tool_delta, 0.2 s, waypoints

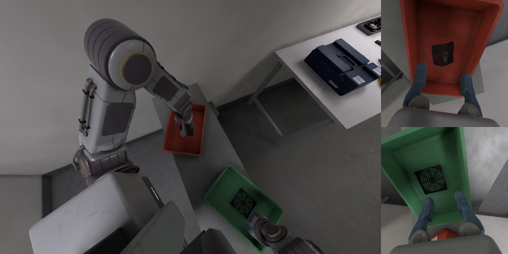R 236 592 -162, 0 100 0, -67 0 -74, 40. L -31 589 247, 0 100 0, -97 0 25, 66. Base. Camera 737, 0 93 36, 100 0 0

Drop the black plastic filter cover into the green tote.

done
